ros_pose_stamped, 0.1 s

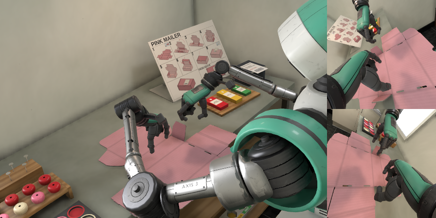R 531 -115 109, 6 15 -99, 43 89 16, 26, tips 16 18 107, 16 75 108, 6 43 74, -10 41 66, -21 39 59. L 536 57 110, 0 -3 -100, -17 99 -3, 49, tips 16 -2 124, 15 -90 125, 6 -43 74, -10 -41 66, -21 -39 60. Base. Camera -194 723 808, 62 -60 -50, -73 -68 -9
right_pose: {position: {x: 0.5314, y: -0.1146, z: 0.1090}, orientation: {x: 0.223, y: 0.971, z: 0.080, w: 0.012}}
right_gripper: {position: 0.0260}
right_thumb: {thumb_x: 0.0163, thumb_y: 0.0182, thumb_z: 0.1066}
right_index: {index_x: 0.0164, index_y: 0.0751, index_z: 0.1078}
right_middle: {middle_x: 0.0063, middle_y: 0.0432, middle_z: 0.0738}
right_ring: {ring_x: -0.0098, ring_y: 0.0406, ring_z: 0.0661}
right_little: {little_x: -0.0211, little_y: 0.0392, little_z: 0.0594}
left_pose: {position: {x: 0.5362, y: 0.0569, z: 0.1100}, orientation: {x: -0.085, y: 0.996, z: -0.013, w: 0.000}}
left_gripper: {position: 0.0494}
left_thumb: {thumb_x: 0.0156, thumb_y: -0.0022, thumb_z: 0.1244}
left_index: {index_x: 0.0153, index_y: -0.0900, index_z: 0.1252}
left_middle: {middle_x: 0.0064, middle_y: -0.0434, middle_z: 0.0744}
left_ring: {ring_x: -0.0098, ring_y: -0.0405, ring_z: 0.0662}
left_little: {little_x: -0.0210, little_y: -0.0389, little_z: 0.0598}
base: {forward: 0.0000, left: 0.0000, turn_left: 0.000}

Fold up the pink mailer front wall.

right_pose: {position: {x: 0.5009, y: -0.1090, z: 0.1044}, orientation: {x: 0.297, y: 0.952, z: 0.075, w: 0.015}}
right_gripper: {position: 0.0256}
right_thumb: {thumb_x: 0.0164, thumb_y: 0.0181, thumb_z: 0.1071}
right_index: {index_x: 0.0165, index_y: 0.0751, index_z: 0.1077}
right_middle: {middle_x: 0.0063, middle_y: 0.0436, middle_z: 0.0732}
right_little: {little_x: -0.0217, little_y: 0.0393, little_z: 0.0589}
left_pose: {position: {x: 0.5240, y: 0.0385, z: 0.0810}, orientation: {x: -0.086, y: 0.996, z: 0.004, w: -0.004}}
left_gripper: {position: 0.0451}
left_thumb: {thumb_x: 0.0156, thumb_y: -0.0050, thumb_z: 0.1245}
left_index: {index_x: 0.0154, index_y: -0.0881, index_z: 0.1252}
left_middle: {middle_x: 0.0064, middle_y: -0.0434, middle_z: 0.0743}
left_ring: {ring_x: -0.0098, ring_y: -0.0406, ring_z: 0.0662}
left_little: {little_x: -0.0209, little_y: -0.0393, little_z: 0.0593}
base: {forward: 0.0000, left: 0.0001, turn_left: 0.000}
